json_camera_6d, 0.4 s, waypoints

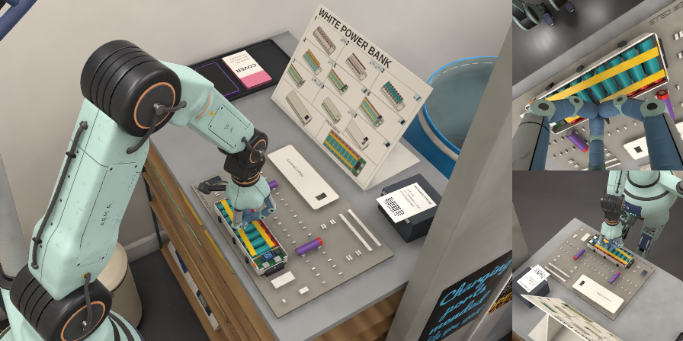R -14 108 1239, 5 64 77, 50 -68 54, 1, tips 0 -8 132, 8 5 133, -7 3 132. Base. Camera 1062, 0 -67 -74
{"arm": {"position": [-0.014, 0.108, 1.239], "rotation": [-0.867, -0.355, 0.349, 0.496, -0.681, 0.538], "gripper": 0.001, "thumb": [0.000, -0.008, 0.132], "index": [0.008, 0.005, 0.133], "middle": [-0.007, 0.003, 0.132]}, "base": [0.000, 0.000, 0.000]}

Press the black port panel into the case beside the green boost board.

{"arm": {"position": [0.032, 0.170, 1.183], "rotation": [-0.866, -0.338, 0.369, 0.493, -0.703, 0.513], "gripper": 0.000, "thumb": [0.000, -0.004, 0.129], "index": [0.001, 0.000, 0.127], "middle": [-0.001, 0.000, 0.127]}, "base": [0.000, 0.000, 0.000]}
